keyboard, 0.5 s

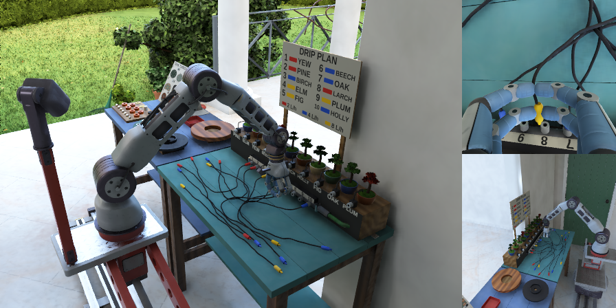R 193 853 1306, 8 99 -12, -51 15 85, 0, tips 19 -12 131, 18 2 131, -18 10 131, -18 -11 132. Base. Camera 915, 0 46 89, 100 0 0

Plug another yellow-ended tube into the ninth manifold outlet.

> d37 f27 s16 k3 e1 l2
